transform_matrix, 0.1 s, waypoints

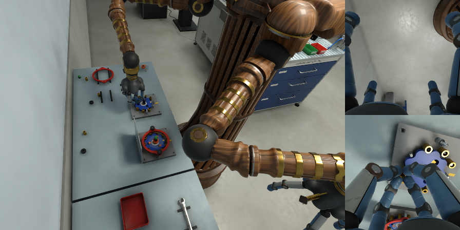R 497 -176 921, 1 0 -100, -73 68 -1, 9, tips 0 -14 178, 15 -1 178, 0 14 179, -14 0 179. L 212 687 1111, 0 0 -100, 50 -87 0, 195, tips 0 110 179, 110 0 179, 0 -110 179, -110 0 179. Base. Camera 744 600 1763, -37 -53 -77, -87 48 9
right matrix: -0.682 -0.731 0.007 0.497 -0.731 0.682 -0.002 -0.176 -0.003 -0.006 -1.000 0.921; gripper: 0.009; thumb: 0.000 -0.014 0.178; index: 0.015 -0.001 0.178; middle: 0.000 0.014 0.179; ring: -0.014 0.000 0.179
left matrix: 0.868 0.496 0.001 0.212 0.496 -0.868 0.001 0.687 0.001 -0.001 -1.000 1.111; gripper: 0.195; thumb: 0.000 0.110 0.179; index: 0.110 0.000 0.179; middle: 0.000 -0.110 0.179; ring: -0.110 0.000 0.179
base: 0.000 0.000 0.000

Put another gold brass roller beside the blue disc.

right matrix: -0.683 -0.730 0.001 0.497 -0.730 0.683 0.000 -0.176 -0.001 -0.001 -1.000 0.919; gripper: 0.000; thumb: 0.000 -0.002 0.171; index: -0.004 0.001 0.167; middle: -0.001 -0.004 0.167; ring: 0.004 -0.001 0.168
left matrix: 0.868 0.497 0.001 0.211 0.497 -0.868 0.002 0.687 0.002 -0.001 -1.000 1.111
